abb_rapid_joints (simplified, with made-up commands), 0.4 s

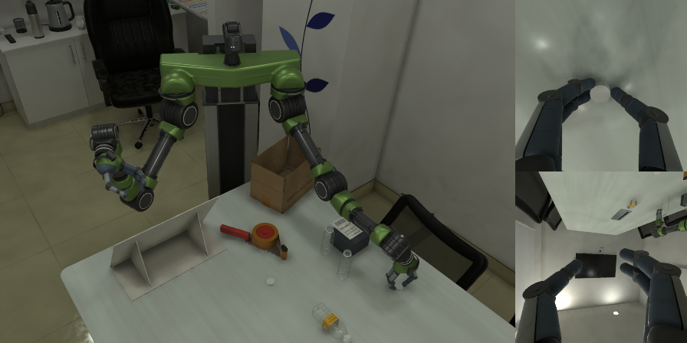R joints 41 42 131 44 -97 -116, 551 -361 1215, 66 64 -38, -73 67 -14, 54, tips 0 -36 146, 12 35 147, -12 35 146. L joints 25 52 41 -37 -77 -112, 687 570 768, 0 0 -100, 1 100 0, 25, tips 0 22 146, 12 -17 147, -12 -23 147. Torso joints 468. Base. Camera 1646 -131 2131, -77 12 -62, 13 99 2
T_ROB_R: MoveAbsJ [41.5,41.9,131.3,44.3,-96.7,-116.1], v10, fine, tool0;
T_ROB_R: g_MoveTo 54.0;
T_ROB_R: Set_thumb [0.0,-36.4,145.5];
T_ROB_R: Set_index [11.5,34.5,146.6];
T_ROB_R: Set_middle [-11.5,34.9,146.2];
T_ROB_L: MoveAbsJ [24.7,52.5,40.7,-36.7,-76.5,-112.1], v10, fine, tool0;
T_ROB_L: g_MoveTo 25.0;
T_ROB_L: Set_thumb [0.0,22.4,145.6];
T_ROB_L: Set_index [11.5,-16.8,146.7];
T_ROB_L: Set_middle [-11.5,-22.6,146.8];
Set_torso [468.0];
Set_base [0.0,0.0,0.0];

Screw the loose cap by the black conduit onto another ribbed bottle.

T_ROB_R: g_MoveTo 54.1;
T_ROB_R: Set_thumb [0.0,-36.6,145.6];
T_ROB_R: Set_index [11.5,34.4,146.6];
T_ROB_R: Set_middle [-11.5,35.2,146.2];
T_ROB_L: g_MoveTo 7.3;
T_ROB_L: Set_thumb [0.0,13.7,142.8];
T_ROB_L: Set_index [11.5,-13.4,144.8];
T_ROB_L: Set_middle [-11.5,-16.5,144.8];
Set_base [0.1,-0.1,0.0];
